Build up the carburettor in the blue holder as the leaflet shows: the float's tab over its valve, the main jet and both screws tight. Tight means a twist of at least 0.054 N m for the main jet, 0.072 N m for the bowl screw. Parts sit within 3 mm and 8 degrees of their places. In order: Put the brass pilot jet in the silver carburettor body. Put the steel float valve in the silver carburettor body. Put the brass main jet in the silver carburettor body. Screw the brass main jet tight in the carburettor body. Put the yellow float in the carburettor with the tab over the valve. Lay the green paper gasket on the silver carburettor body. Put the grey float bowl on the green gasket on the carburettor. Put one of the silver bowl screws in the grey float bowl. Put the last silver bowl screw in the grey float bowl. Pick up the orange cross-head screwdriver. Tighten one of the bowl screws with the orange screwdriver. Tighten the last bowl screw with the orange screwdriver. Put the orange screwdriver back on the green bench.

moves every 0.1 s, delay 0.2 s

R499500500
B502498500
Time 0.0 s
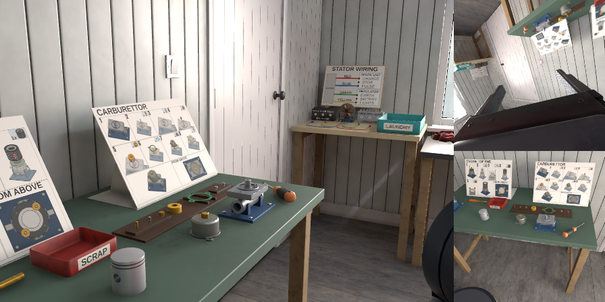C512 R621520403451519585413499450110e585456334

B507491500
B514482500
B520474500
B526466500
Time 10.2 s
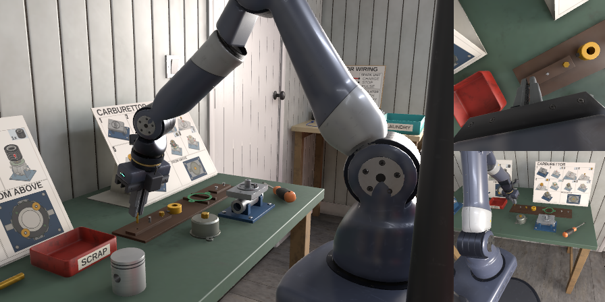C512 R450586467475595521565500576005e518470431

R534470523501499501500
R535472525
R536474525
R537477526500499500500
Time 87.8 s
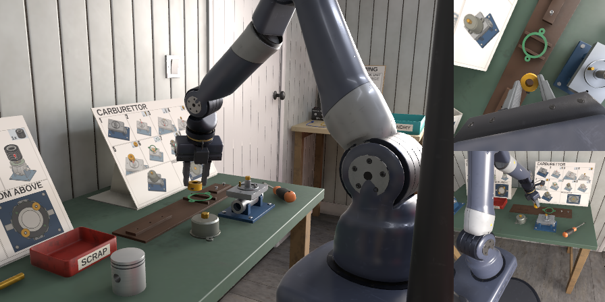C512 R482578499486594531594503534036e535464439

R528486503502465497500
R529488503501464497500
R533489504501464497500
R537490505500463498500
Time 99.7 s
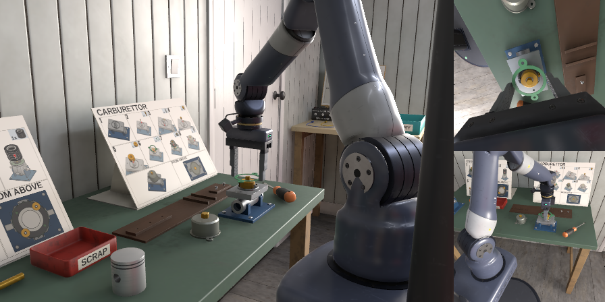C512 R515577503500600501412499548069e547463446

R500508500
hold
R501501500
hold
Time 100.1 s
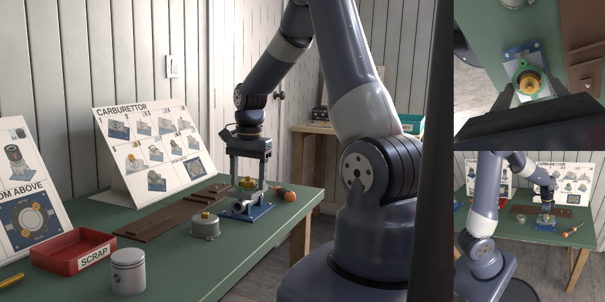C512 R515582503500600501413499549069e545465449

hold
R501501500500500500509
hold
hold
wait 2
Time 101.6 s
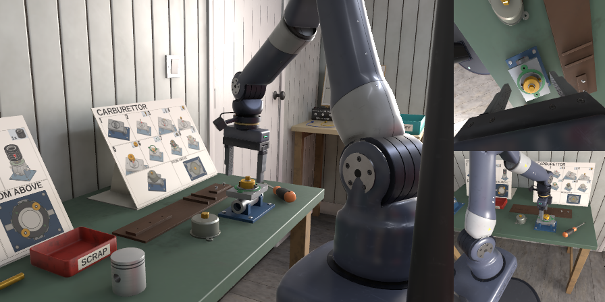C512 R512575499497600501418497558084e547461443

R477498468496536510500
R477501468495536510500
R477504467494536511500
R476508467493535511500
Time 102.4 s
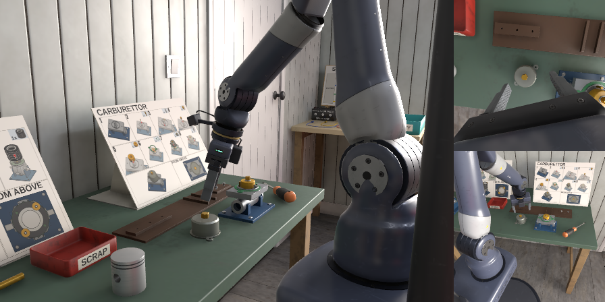C512 R490577470472596506515498599084e549457427

R501504500
hold
hold
hold
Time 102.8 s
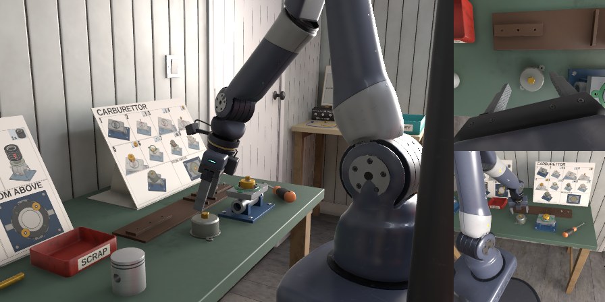C512 R489581467471596507521500598084e545458429

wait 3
R500506500500500501500
R499513501
R499513501
R500510500
R501508500
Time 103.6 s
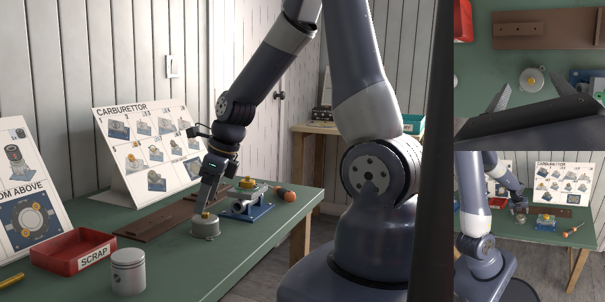C512 R488583468470595506521500598084e543459431

R501509500
R500509500
R500508500
R501508500
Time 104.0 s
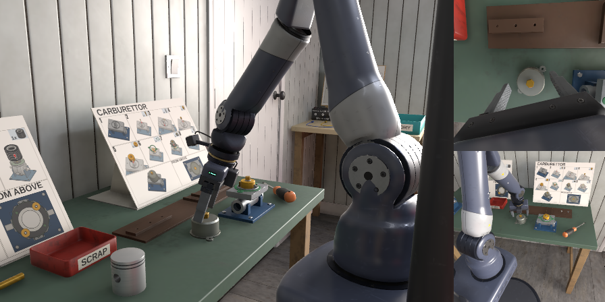C512 R488588468470595506521500598084e540460434

R501508500
R501509500
R501509500
R500507500
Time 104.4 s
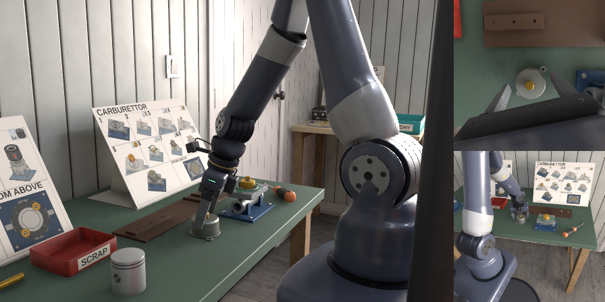C512 R488592468470595506521500598084e537462436

R500505500
hold
hold
hold
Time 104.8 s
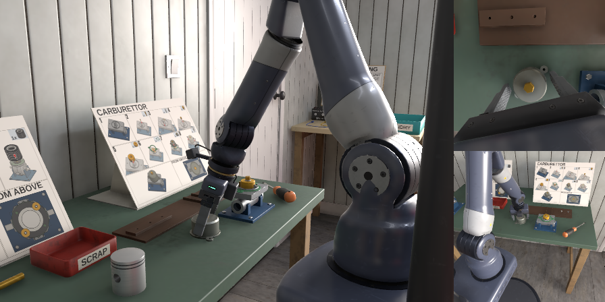C512 R488595468470595506521500598084e535464438

hold
hold
R501500500
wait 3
R501499500500500500494
hold
hold
R500500500500500500494
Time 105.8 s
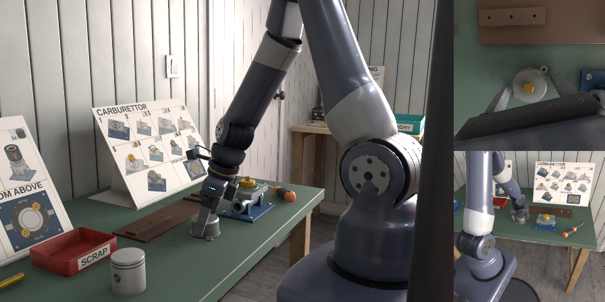C512 R488595468470595506521500598084e535464438

hold
R500500500500500500494
hold
R501499500500500500494
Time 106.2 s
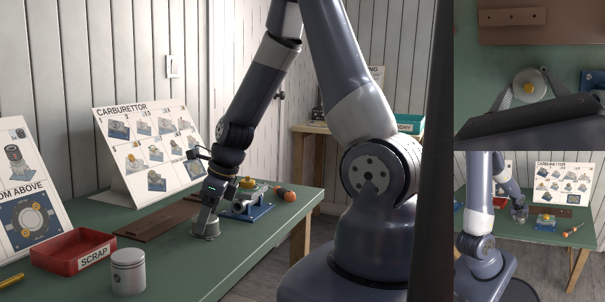C512 R488595468471595506521500598072e535464438

hold
R501499500500500500494
hold
hold
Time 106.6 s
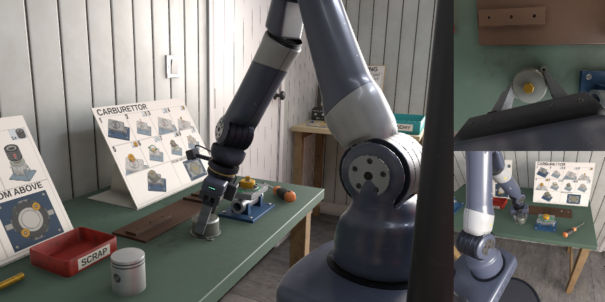C512 R488595468471595506521500598063e535464438

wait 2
R500496500
R502490501500501500500
R508477510501507501500
R516466521501514502500
R521462528502520503500
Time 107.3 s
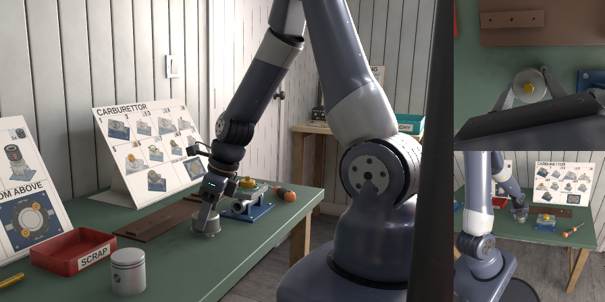C512 R488593468471595507521500598062e536463437

R523463532503525502500
R526466535501528501500
R528471537499529500500
R530477541498528499500
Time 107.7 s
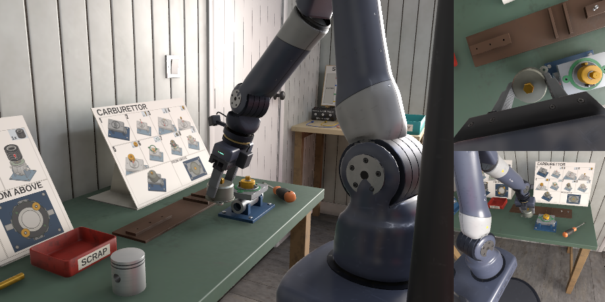C512 R496578479471594518548498588062e550457429

R529483542498525498500
R526491537499519499500
R521499529500513500500
R512505516501507500500
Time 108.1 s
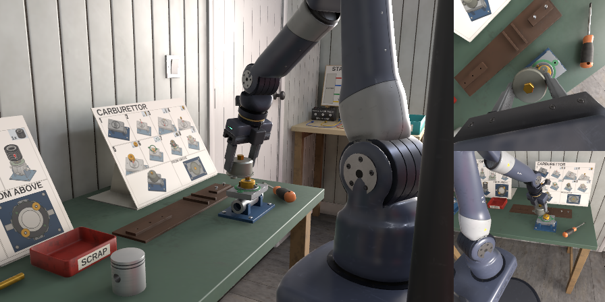C512 R509567496481595525579500561062e555456428

R504506506
R501504500
hold
R500500500
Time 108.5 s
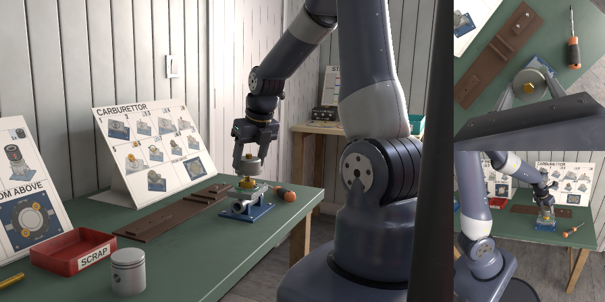C512 R515568504484595528586499551062e555457432

hold
hold
hold
hold
R500500500
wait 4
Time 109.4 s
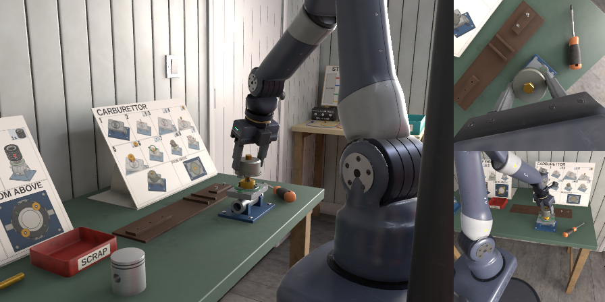C512 R514569504484595528586499551062e554457432

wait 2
R500508499
R500517499
R500518499
R501515499
R501511500
R501508500
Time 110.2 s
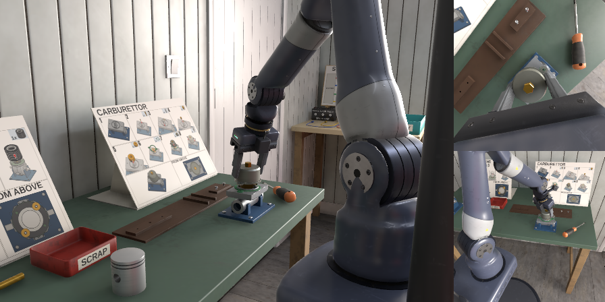C512 R514575504484595528586499551062e552458436

R500504500
hold
R501501500500500500500
hold
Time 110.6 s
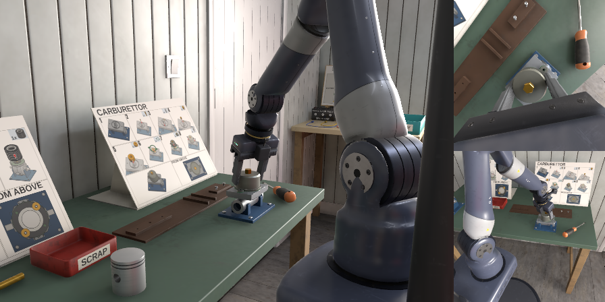C512 R514578504484595528586499551062e551459438

R501501500500500500514
R501501500500500500512
hold
R500500500
hold
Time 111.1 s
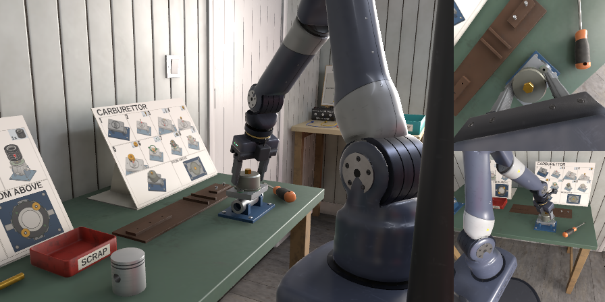C512 R514579504484595528586499551071e551459439

hold
R500495500
R500491500
R501487500
R501484499
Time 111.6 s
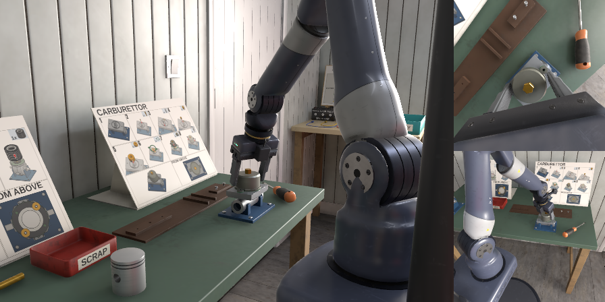C512 R514578504484595528586499551074e551459438

R500482499
R499481502500501500500
R491481516498508502500
R482482531496517504500
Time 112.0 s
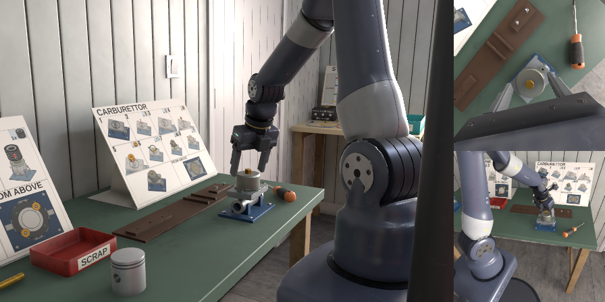C512 R514572504484595528586499551074e553457434

R476493539495523507500
R474507541495527508500
R476519540492529505500
R479526536487529502500
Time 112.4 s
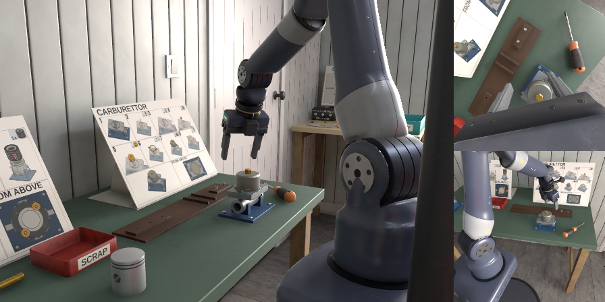C512 R509565513485595527594505535074e550460440

R481531533484528498500
R482533531483525495500
R485532525486519495500
R489528518491512497500
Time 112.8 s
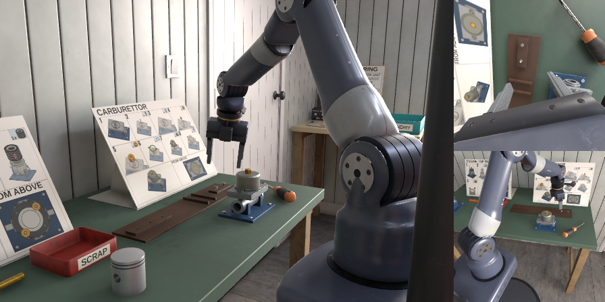C512 R498576532492599514598510485074e538474460

R494519510496506498500
R499510503
hold
hold
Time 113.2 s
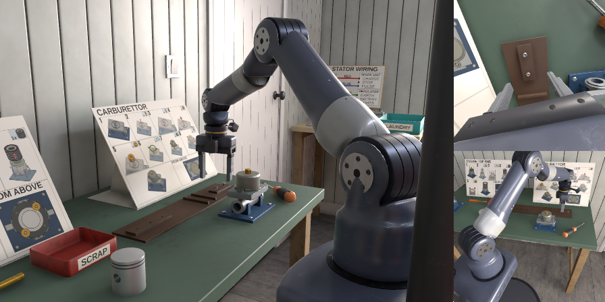C512 R493589540500600499593499464074e530491475

R500499500
hold
hold
R501499499
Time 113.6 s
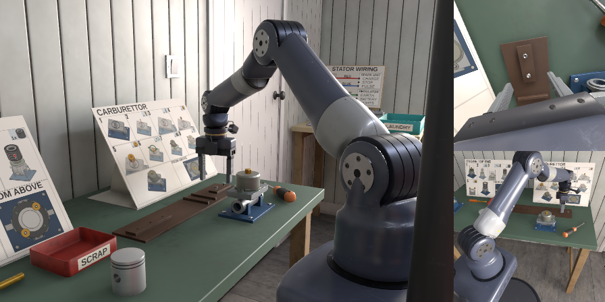C512 R493589540500600500593500464074e530492475

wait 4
R501499499
hold
hold
R501505498500500501460
R501510497500500501460
R501510498500500500460
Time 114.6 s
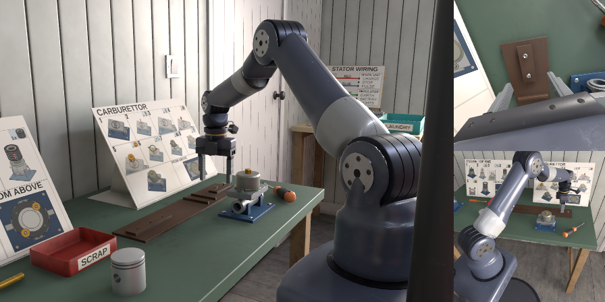C512 R493590540500600500593500464074e530492475

R500508499501500500460
R500506500501500500465
R501504499500500500500
R501502499
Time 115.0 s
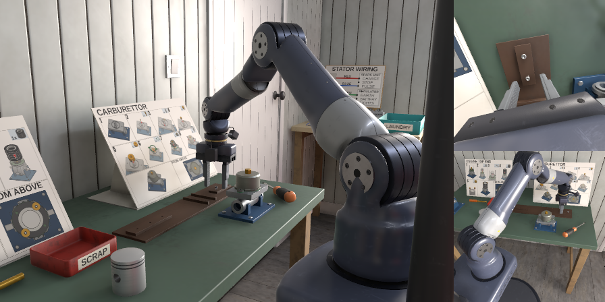C512 R493594540500600500593500464041e530493475

hold
hold
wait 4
R500499499500500500480
hold
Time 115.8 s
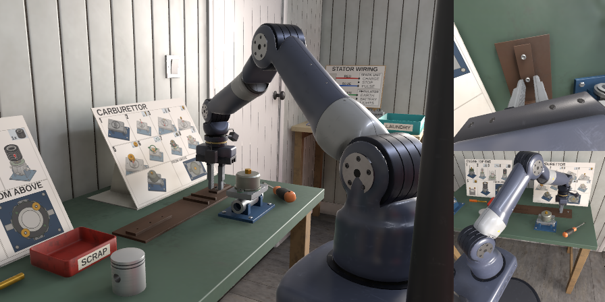C512 R493595540500600500593500464020e529493476

R501499500
hold
hold
hold
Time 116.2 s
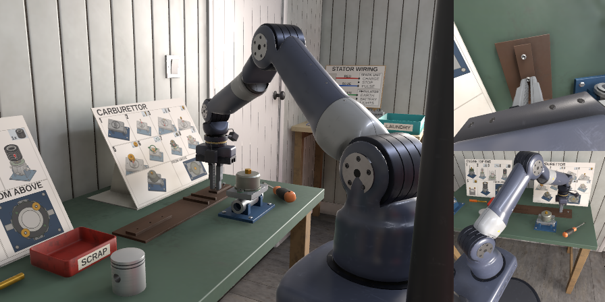C512 R493595540500600500593500464008e529493476

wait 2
R501496499
R501491499
R500486499
R501482497
R505473487503501502500
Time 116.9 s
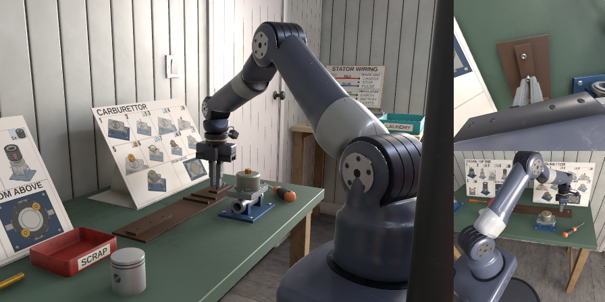C512 R493593540500600500593500464007e530493475

R510465475507502504500
R512462468508503505500
R513463466508503505500
R514466464506503504500
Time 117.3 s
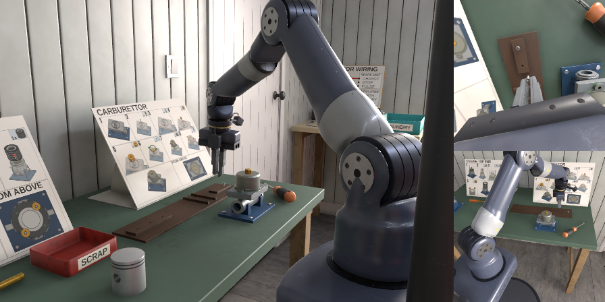C512 R495582534497600505593505463007e534481467

R515468461503504503500
R515473458499504500500
R516480456495504498500
R518491453491504496500
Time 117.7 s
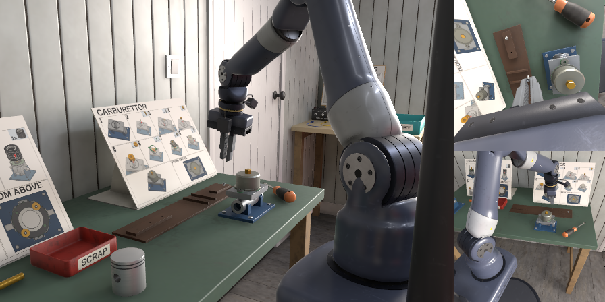C512 R500567519491598515590515459007e544465448

R517502454490503495500
R513515465492502495500
R509522477494501496500
R504519489
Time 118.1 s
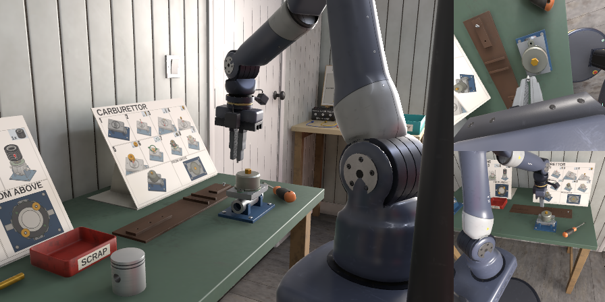C512 R508563497497600505588505453007e550458435

R501511497
hold
R501501500
hold
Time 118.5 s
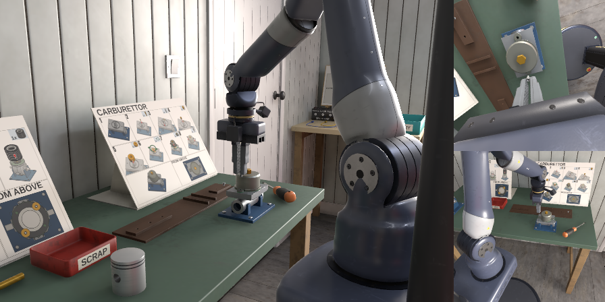C512 R510570493500600501588501452007e548459437

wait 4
R500500501
hold
hold
hold
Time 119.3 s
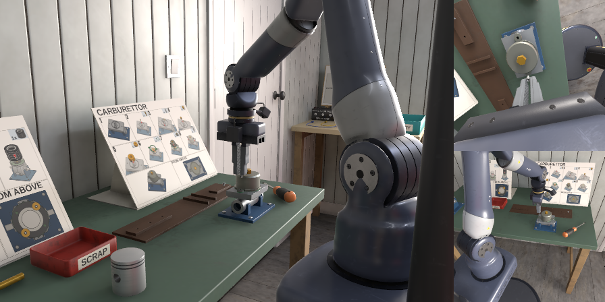C512 R510571493500600501588501452007e548459437

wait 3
R499507499
R499514499
R500517499
R500517500
R500513500
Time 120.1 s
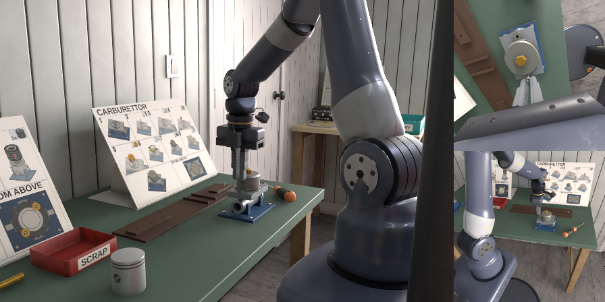C512 R509575493500600501588501452007e547460439

R500507500
hold
hold
hold
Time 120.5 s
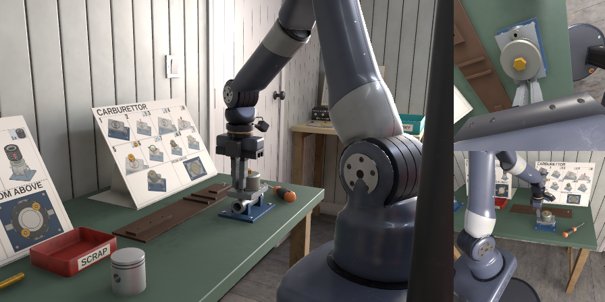C512 R509579493500600501588501452007e544462442

R501501500
R501503500
R501504500
R501505500
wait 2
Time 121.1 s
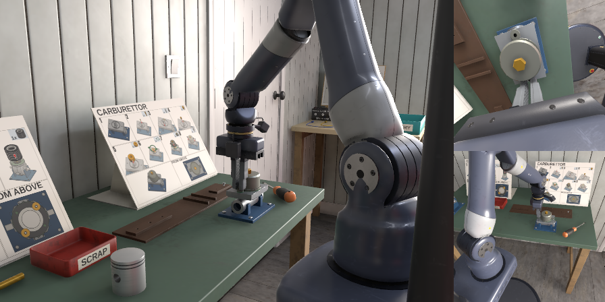C512 R509580493500600501588501452007e544462442

R501502499
R501499499
R501499500
hold
R501502501
R501505501
